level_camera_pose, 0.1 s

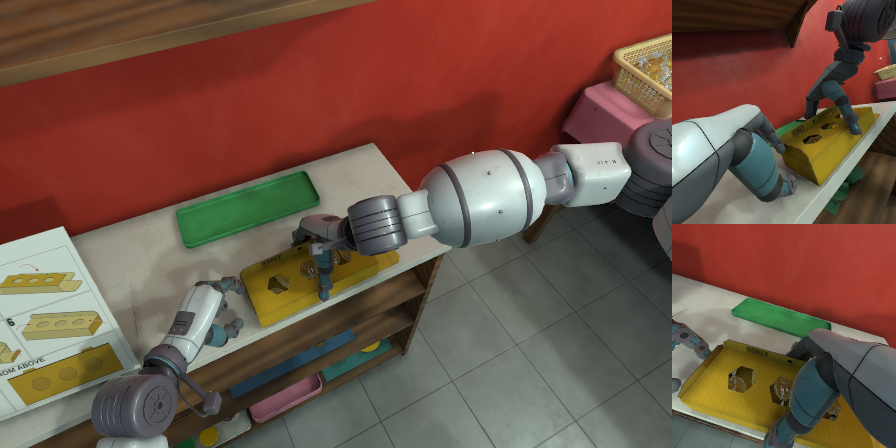R -66 744 429, -27 94 -22, -40 10 91, 98, tips 17 -13 151, 30 103 155, 7 106 154. L -200 728 333, 29 83 47, -1 50 -87, 26, tips 21 -26 153, 22 -90 154, 9 -54 93. Base. Camera 782, -1 81 59, 100 1 0
R483686357473594478460510591098t500500500i500500500m500500500 L450682333529583547499550413026t500500500i500500500m500500500 B500500500

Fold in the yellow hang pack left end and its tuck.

R483688358473594479460509591083t495528503i500479498m500489498 L451681334531583546495550413026
